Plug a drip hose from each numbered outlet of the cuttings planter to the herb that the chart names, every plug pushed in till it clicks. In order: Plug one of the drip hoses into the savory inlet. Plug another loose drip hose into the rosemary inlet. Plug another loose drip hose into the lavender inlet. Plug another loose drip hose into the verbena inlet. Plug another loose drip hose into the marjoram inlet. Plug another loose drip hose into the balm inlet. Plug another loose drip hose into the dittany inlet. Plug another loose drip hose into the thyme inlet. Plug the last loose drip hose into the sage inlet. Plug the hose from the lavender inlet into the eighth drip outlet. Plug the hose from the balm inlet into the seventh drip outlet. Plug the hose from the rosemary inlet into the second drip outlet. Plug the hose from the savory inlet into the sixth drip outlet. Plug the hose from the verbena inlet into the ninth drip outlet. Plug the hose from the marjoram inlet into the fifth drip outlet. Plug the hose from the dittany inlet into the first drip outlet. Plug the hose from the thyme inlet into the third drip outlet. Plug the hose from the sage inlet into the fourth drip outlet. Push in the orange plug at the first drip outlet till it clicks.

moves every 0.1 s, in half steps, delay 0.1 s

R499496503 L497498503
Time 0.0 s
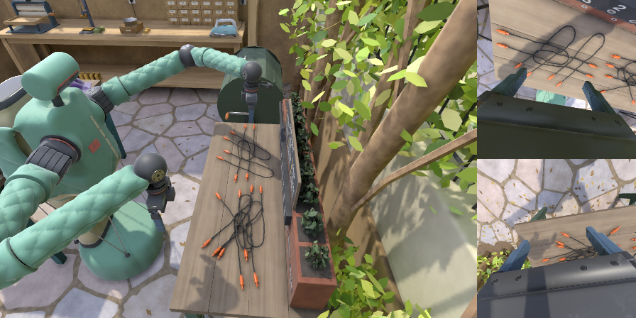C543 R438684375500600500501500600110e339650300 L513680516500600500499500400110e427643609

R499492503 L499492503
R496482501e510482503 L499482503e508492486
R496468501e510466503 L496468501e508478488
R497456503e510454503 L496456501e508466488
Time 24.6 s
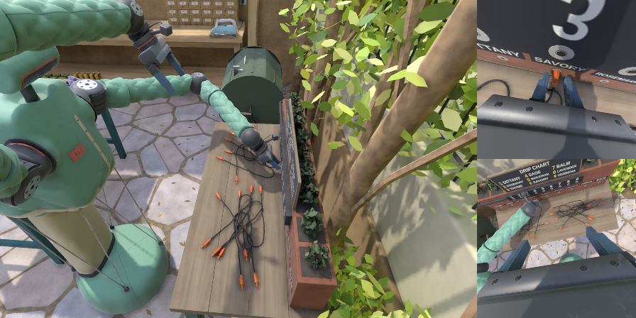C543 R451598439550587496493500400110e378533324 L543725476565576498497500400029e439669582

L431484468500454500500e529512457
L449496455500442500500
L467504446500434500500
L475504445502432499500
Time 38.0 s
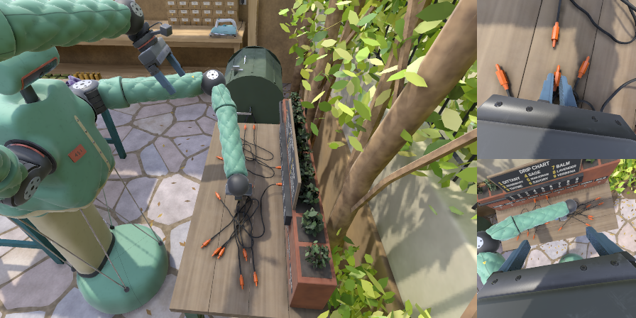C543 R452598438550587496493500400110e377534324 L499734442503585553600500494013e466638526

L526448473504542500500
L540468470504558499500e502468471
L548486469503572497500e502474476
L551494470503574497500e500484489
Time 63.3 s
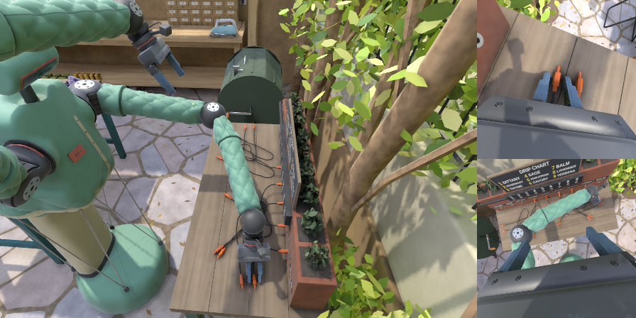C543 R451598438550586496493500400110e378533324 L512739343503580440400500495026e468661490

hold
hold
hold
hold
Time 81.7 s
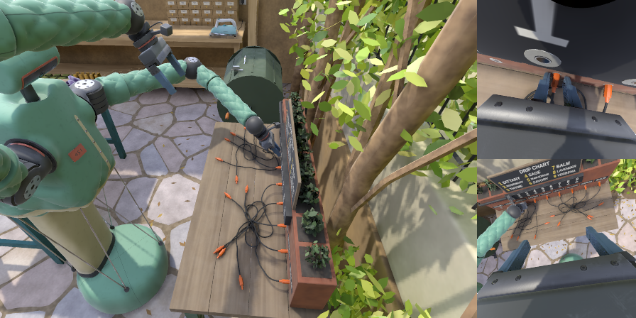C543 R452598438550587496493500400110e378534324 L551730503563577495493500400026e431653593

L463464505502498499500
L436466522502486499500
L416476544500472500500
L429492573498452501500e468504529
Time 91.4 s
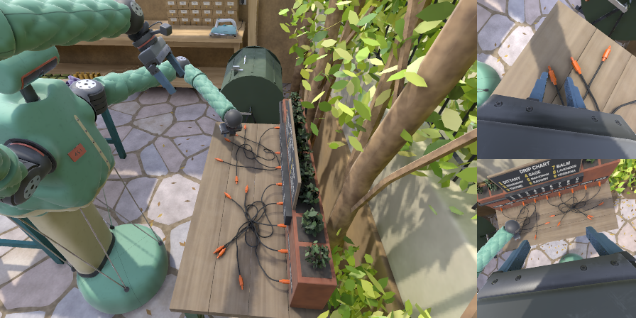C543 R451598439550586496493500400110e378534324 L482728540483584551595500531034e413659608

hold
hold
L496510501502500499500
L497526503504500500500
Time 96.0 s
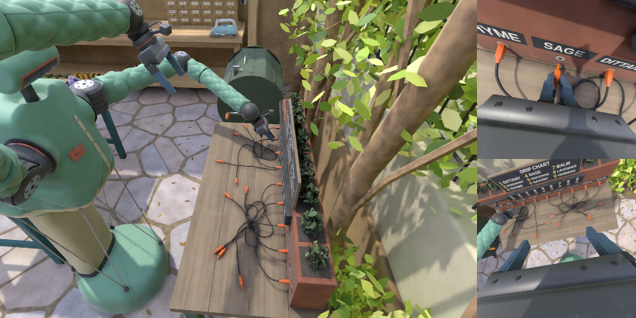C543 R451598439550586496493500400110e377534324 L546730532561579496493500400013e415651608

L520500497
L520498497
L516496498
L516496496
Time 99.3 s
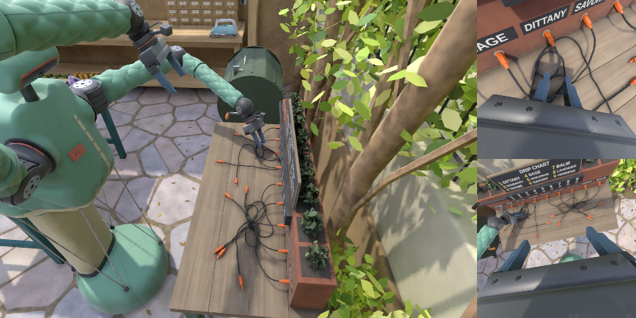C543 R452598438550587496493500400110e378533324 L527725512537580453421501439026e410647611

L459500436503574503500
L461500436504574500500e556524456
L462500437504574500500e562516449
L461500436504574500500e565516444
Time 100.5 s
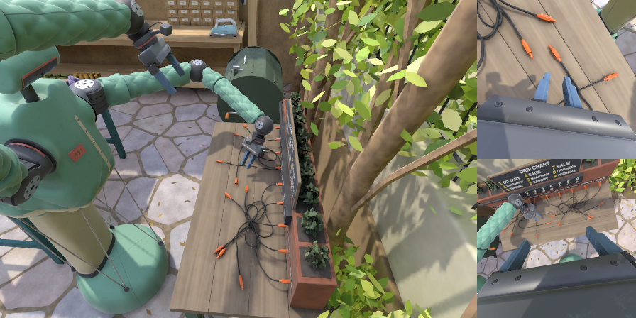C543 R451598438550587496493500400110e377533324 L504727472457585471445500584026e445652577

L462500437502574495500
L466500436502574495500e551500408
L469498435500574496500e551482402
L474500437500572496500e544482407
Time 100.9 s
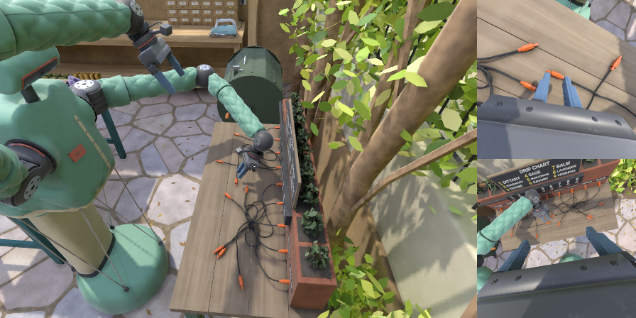C543 R452598438550586496493500400110e378533324 L496727458451587498497500600026e455650559

L474500437500572494500e539494409
Re516508503 L474500437498572494500e535498410
L476498436499572496500e530494414
Re513514501 L477502444499564496500e525500423
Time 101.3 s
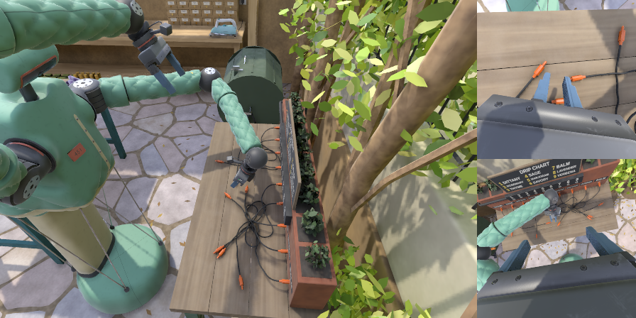C543 R451598438550587496493500400110e377534324 L491728445460589522549500587026e462647542

L483496453499552496500e517500438
L488498473499534498500e511498460
L491502488
hold
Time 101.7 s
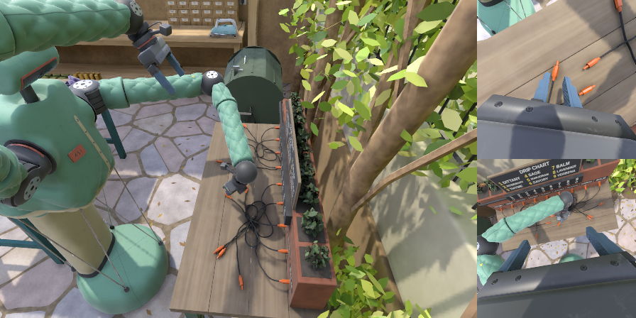C543 R451598438550587496493500400110e377534324 L488728436471589534576500566026e465646533

hold
hold
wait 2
L497498503
hold
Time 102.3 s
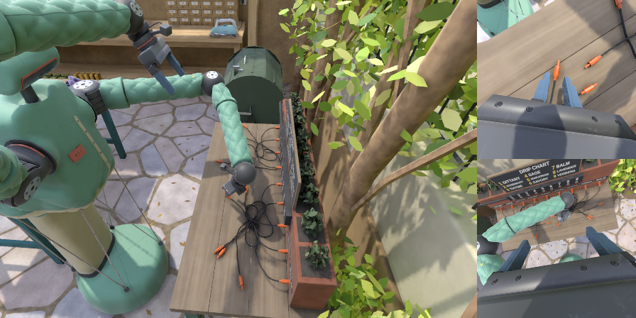C543 R451598438550587496493500400110e377534324 L488728436471590534575500566026e465646534

hold
L498496501
hold
L496498501499500498500
L493510505494500496500
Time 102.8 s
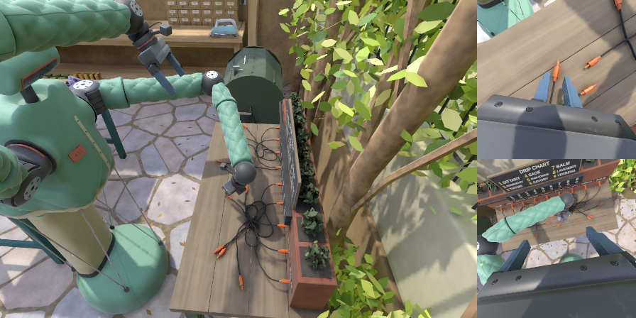C543 R451598438550587496493500400110e377534324 L488728437471590533575500566026e464646534

L493524509492500495500
L490536512490498491500
L487542511490498491500
L489538511493500494500
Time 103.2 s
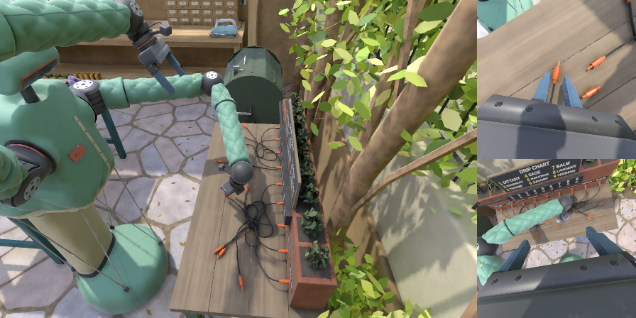C543 R451598438550587496493500400110e377534324 L487735439475593528575500567026e463650540

L492526507497500497500e498516505
L495514504
hold
hold
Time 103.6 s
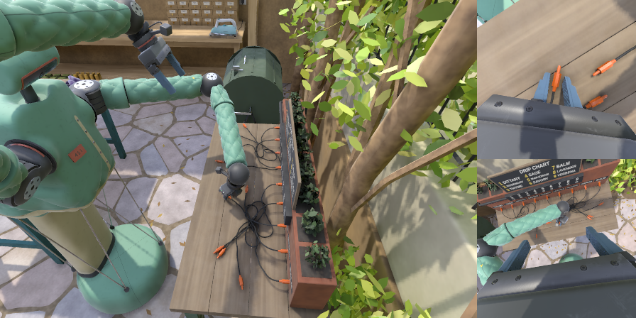C543 R451598438550587496493500400110e377533324 L485740440477594526575500567026e462652541

L497496499500500500474
hold
hold
hold
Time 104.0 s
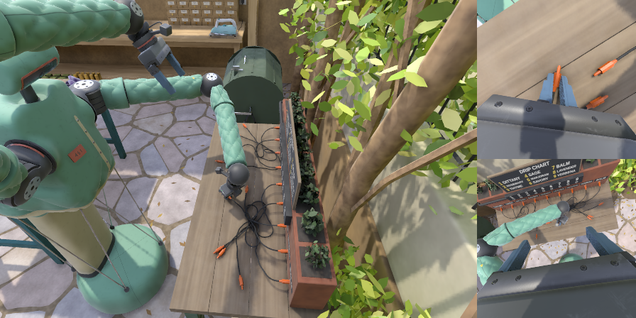C543 R451598438550587496493500400110e377533324 L485740440477594526575500567013e462652541

hold
hold
L503476497
L507454491500498500500
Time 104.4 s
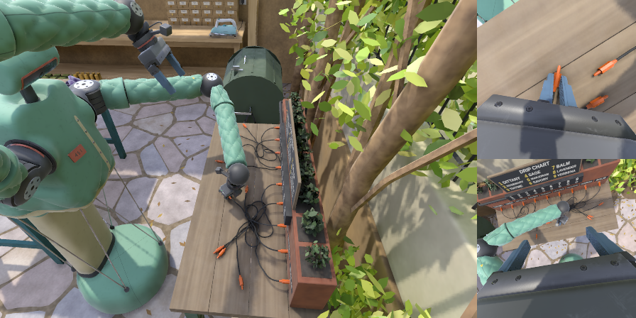C543 R451598438550587496493500400110e377533324 L485740440477594526575500567013e462651541

L513438482500482500500
L518436479500464500500e505482485
L522450479500446500500e504490488
L522468479500434500500e501502497
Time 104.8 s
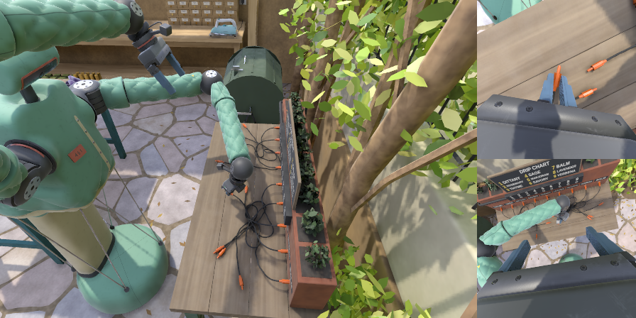C543 R451598438550587496493500400110e378533324 L489727436473594521561500579013e463646540

Re514506503 L521480482500430500500e500512500
L522480479500430500500e500514500
L522476479500428500500e498506505
Re516508503 L520484480498428501500e497510510
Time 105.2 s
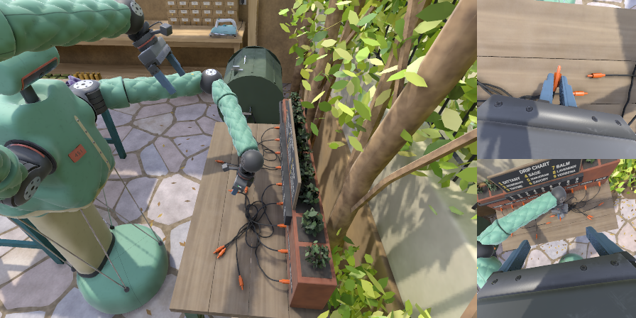C543 R452598438550587496493500400110e378532324 L494723432465594505514500599013e462647542

L523478481498428501500e496506512
L520478480500430500500e497502510
L522474479500428500500e496496512
L520480480500428500500e498498511
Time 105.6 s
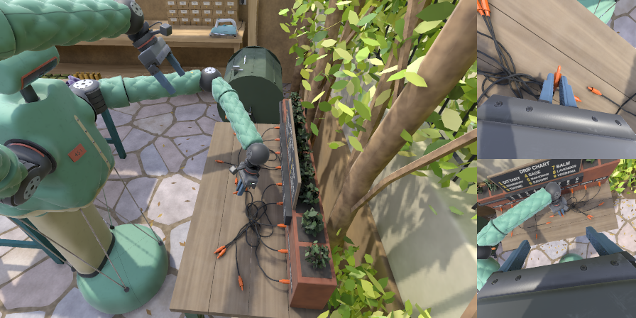C543 R451598438550587496493500400110e377534324 L499719427467594486461500592013e461645547

L522478479500428500500e496496512
L521478477498428501500e497494510
L522478479498430501500e496488508
L523478481499428498500
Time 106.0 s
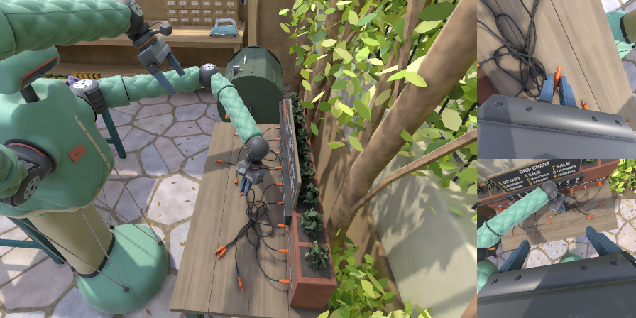C543 R451598438550586496493500400110e377533324 L504715423478593471419500559013e459642550

L520478480500430500500
L520476480500428500500e502472493
L519480478500428500500e503466486
L521478477499430498500e506468481
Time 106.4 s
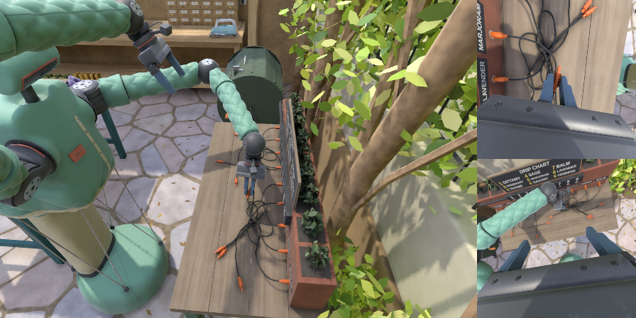C543 R452598438550587496493500400110e377533324 L509711419496593464400500509013e459635551

L520478480500430500500e506468476
L522476479500428500500e508464469
L520482480500428500500e509464460
L521476477499428498500e510462453
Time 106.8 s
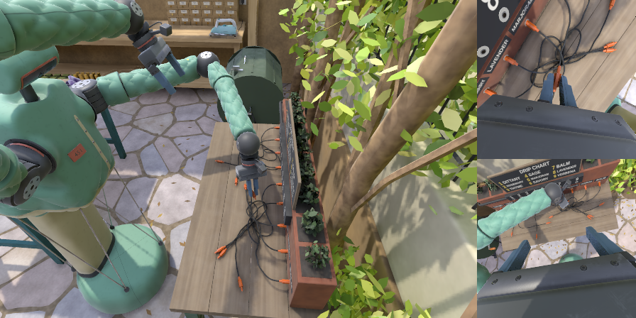C543 R451598438550587496493500400110e378533324 L515707414515593467409499457013e459625545

L520478480499430498500e512468446
L520478480500428500500e514472439
L522478479500428500500e514474433
L522478479502428499500e513478427
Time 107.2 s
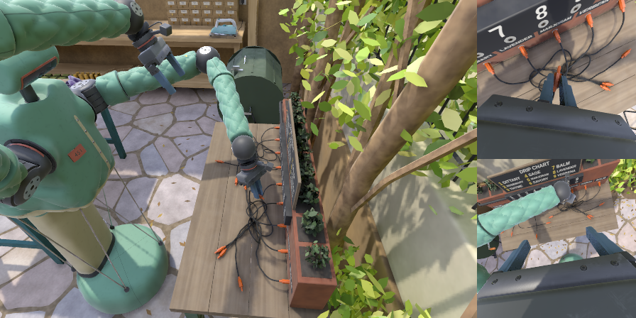C543 R451598438550587496493500400110e378533324 L520703410530593479444499417013e461617534

L525480480501430497500e513488427
L531482480499434498500e513492425
L537494486500458500500
L540504494500482500500
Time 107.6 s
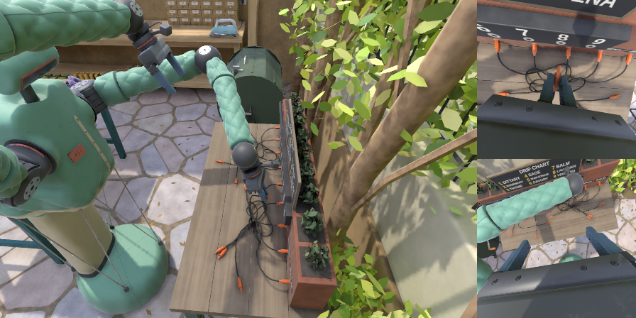C543 R451598438550587496493500400110e377533324 L526700405537593496489500401013e463613521

L526506501
hold
hold
hold
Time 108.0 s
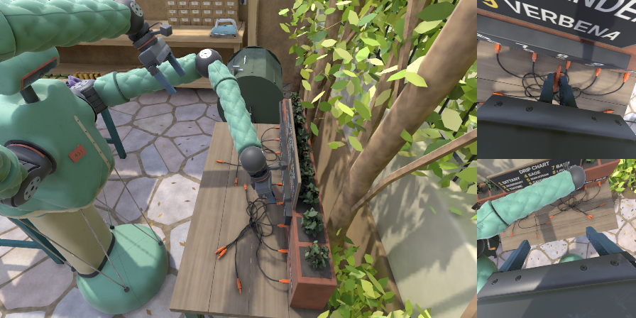C543 R452598438550587496493500400110e377533324 L531701405537593497493500400013e464615519

L508504499
L519512499
L521510499501500502500
L519502499
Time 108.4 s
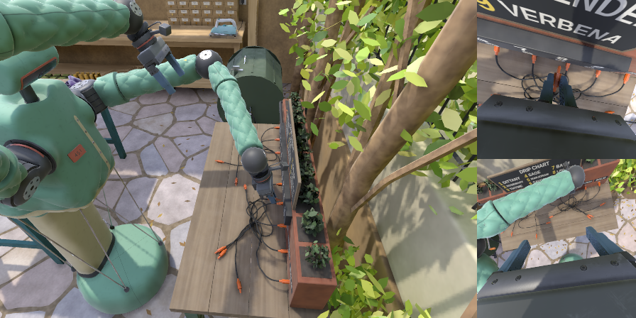C543 R451598438550586496493500400110e377533324 L534703405537593497493500400013e465617518

L517496500
L517496500498500501500e505516485
L519496499e506514481
L519496499500500500500
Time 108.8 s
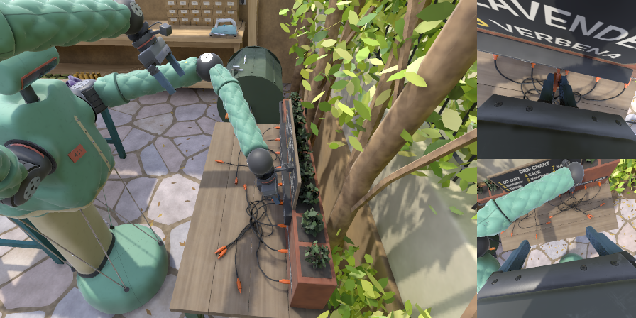C543 R451598438550586496493500400110e377533324 L537703404535594497493500400013e465618516

L516496498
L513496500500500494500
L508498499498502490500
L508498499498502488500
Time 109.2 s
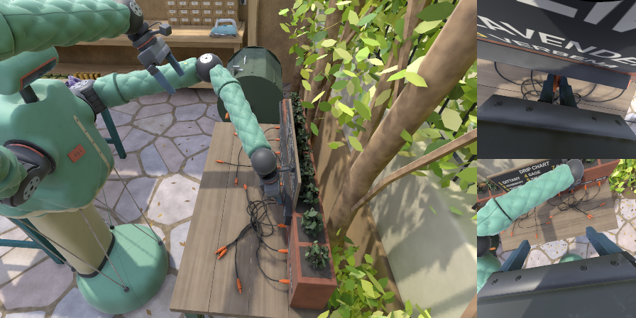C543 R451598438550587496493500400110e378533324 L538703404535594498493501400013e465618515

L508498499498500488500
hold
hold
L502496499
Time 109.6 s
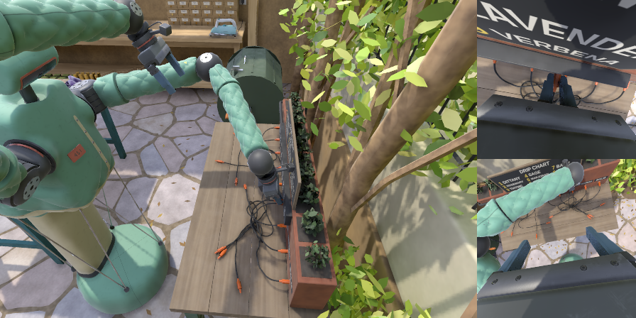C543 R451598438550586496493500400110e378534324 L538704404539592497493500400013e465618516

L498496501499502496513
hold
hold
hold
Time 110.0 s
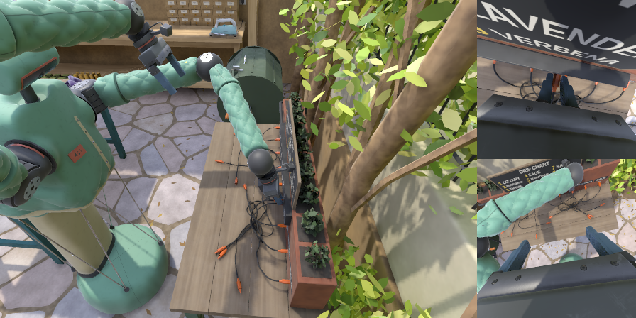C543 R452598438550587496493500400110e378533324 L539704404539592497492500400026e465618516

L494492502
L488476502
L475462501
L446464492500506500500e496482506
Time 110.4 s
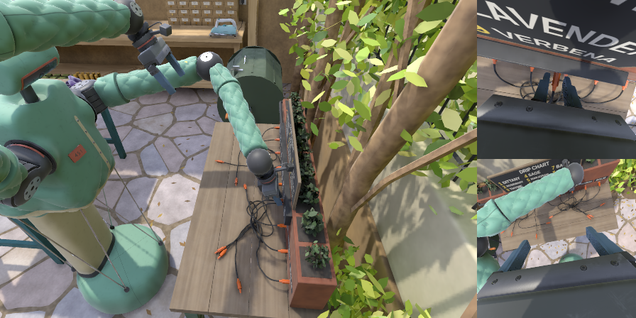C543 R451598438550587496493500400110e377533324 L537701404540592497492500400026e464615518

L417476478500516500500e495480504
L411498450500534500500e502502489
L420518423501548502500e510528471
L434532403501558504500e516544451
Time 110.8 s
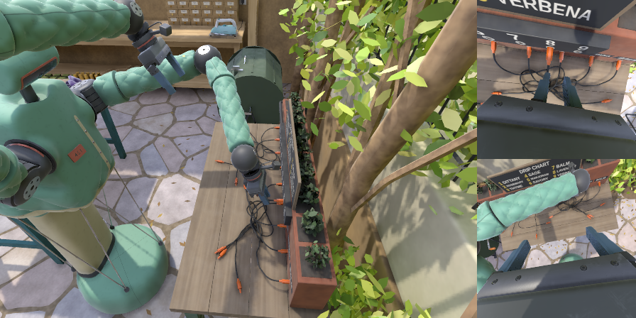C543 R451598438550586496493500400110e377533324 L521698397539592490475500403026e464613517

L443534393501564504500e516548441
L444534391501566502500e516554434
L444530391501566502500e514556429
L444530395501564502500e511560427
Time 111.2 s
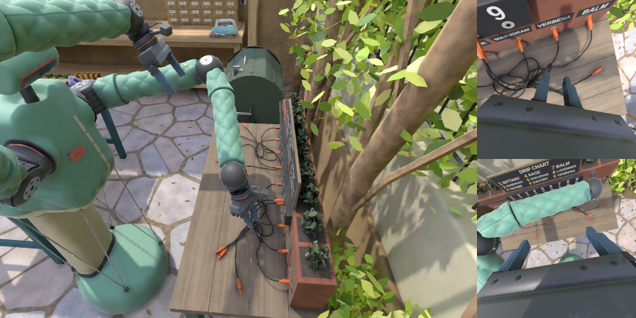C543 R452598438550587496493500400110e378533324 L509706374529593475434500425026e467621504

L443532393501564502500e509564420
L451528403500560500500e506566423
L454526410500556500500e503568427
L466518436500540500500e499550441
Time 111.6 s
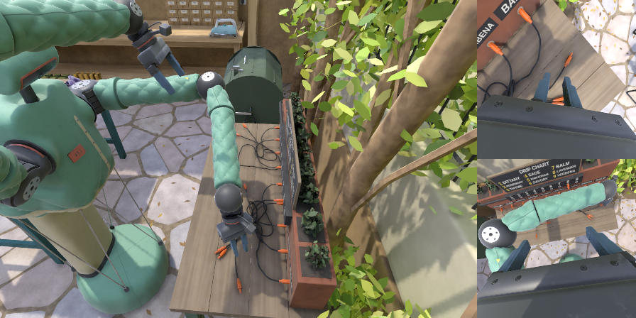C543 R451598438550586496493500400110e378533324 L498713351514593467407500463026e468633489

L475512456500528500500
L488504479500514500500
hold
hold
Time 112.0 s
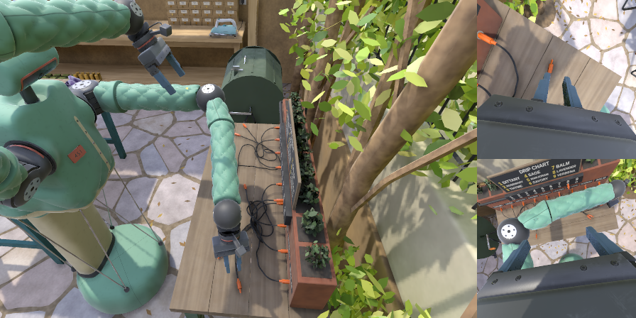C543 R451598438550587496493500400110e377533325 L494716342507594465402500480026e467636483

hold
hold
hold
L503514503497500499500
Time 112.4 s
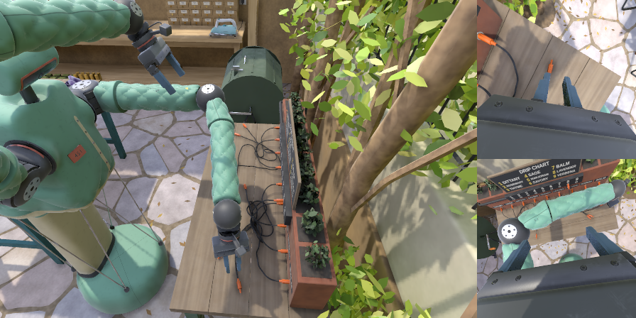C543 R451598438550587496493500400110e377533324 L494716343507593465402500479026e467636483

L508534504496500500500
L514560503493500498500
L517574500e500562487
L512572493496500500500e497556480
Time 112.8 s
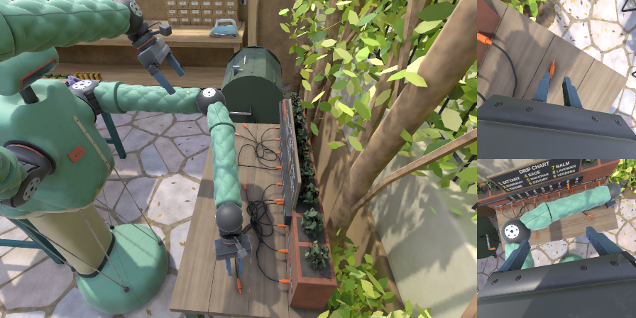C543 R451598438550586496493500400110e377533325 L496723343508592463402500479026e468642484

L505560485
L501546487
L499530492
L499512496
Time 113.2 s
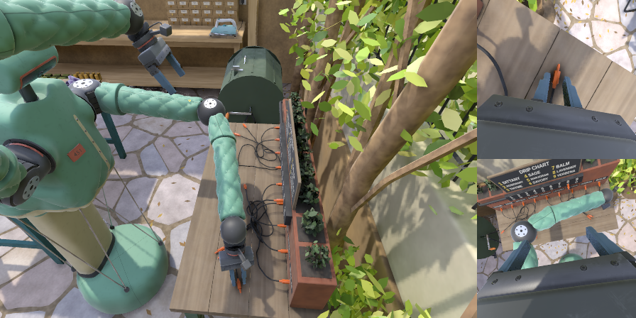C543 R451598438550586496493500400110e378532325 L499739340508592461402499480026e467652480

L498502501
hold
L499496503499500498474
L499496503
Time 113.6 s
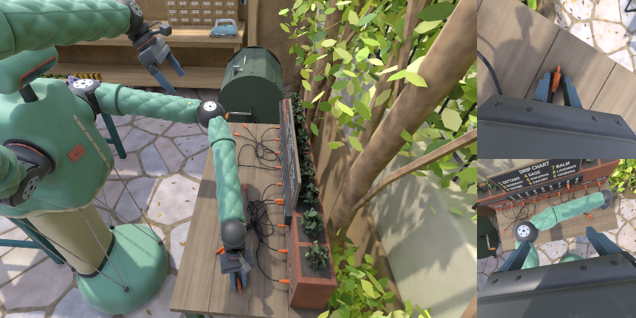C543 R451598438550586496493500400110e378532325 L499740339508592461402500480026e467653479

hold
hold
hold
hold
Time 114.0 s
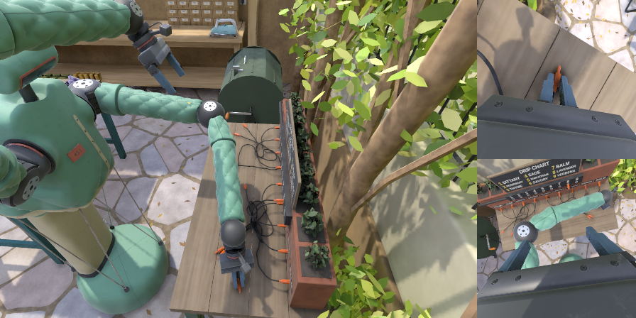C543 R451598438550587496493500400110e378532325 L499740340508592461402500480013e467653479

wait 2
L496476508
L496452518500498500500e503478514
Re513514500 L503430542500490500500e506458534
L510420567501478502500e507446553
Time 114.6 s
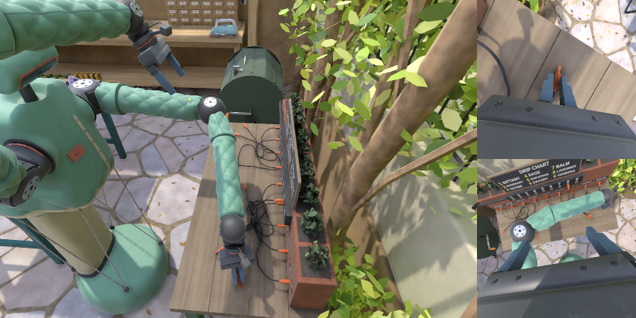C543 R451598438550587496493500400110e378532325 L499732344510592461403501476013e468646484

Re515512499 L522426592501464502500
L530432608501452502500
L533442612503448501500
L535446611503446501500
